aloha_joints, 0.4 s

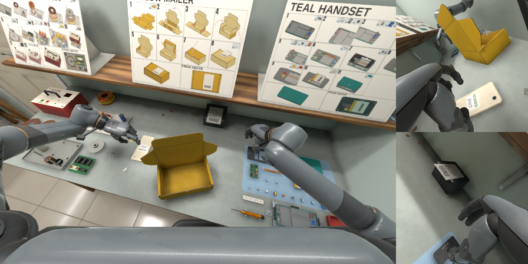R joints -7 53 -25 131 19 -64 39, 464 -240 911, 0 -2 -100, 99 16 -1, 57, tips 17 10 123, 27 84 125, 6 84 125, -16 83 121. L joints 52 67 -96 58 -15 74 50, 497 320 863, -6 -29 -96, 9 95 -29, 31, tips 17 -20 107, 28 -92 118, 6 -44 75, -13 -40 67. Torso joints 725. Base. Head 0 54. Camera 123 0 1470, 58 0 -81, 0 -100 0
[0.904, 1.175, -1.678, 1.020, -0.255, 1.287, 0.868, 0.32, 0.017, -0.020, 0.107, 0.028, -0.092, 0.118, 0.006, -0.044, 0.075, -0.013, -0.040, 0.067, -0.124, 0.933, -0.430, 2.290, 0.339, -1.122, 0.683, 0.59, 0.017, 0.010, 0.123, 0.027, 0.084, 0.125, 0.006, 0.084, 0.125, -0.016, 0.083, 0.121, 0.725, 0.000, 0.000, 0.000, 0.000, 0.949]

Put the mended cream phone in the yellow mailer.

[0.889, 1.127, -1.680, 0.972, -0.249, 1.283, 0.854, 0.36, 0.017, -0.021, 0.107, 0.029, -0.099, 0.119, 0.006, -0.044, 0.075, -0.013, -0.040, 0.067, -0.123, 0.933, -0.430, 2.289, 0.340, -1.122, 0.683, 0.59, 0.017, 0.010, 0.123, 0.027, 0.084, 0.125, 0.006, 0.084, 0.125, -0.016, 0.083, 0.121, 0.725, 0.000, 0.000, 0.000, 0.000, 0.949]
